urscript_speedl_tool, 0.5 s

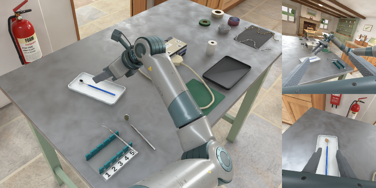R -130 551 672, -62 68 38, 52 0 85, 48. L -506 365 446, 96 11 25, 27 -37 -89, 128. Camera 634, 1 69 72, 100 -2 0

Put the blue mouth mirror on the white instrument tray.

speedl(in_tool([0.025, 0.004, -0.077, -0.10, 0.06, 0.09]), a=5) # right
rq_move(117) # right
speedl(in_tool([0.000, 0.000, 0.000, 0.00, 0.00, 0.00]), a=5) # left
rq_move(0) # left
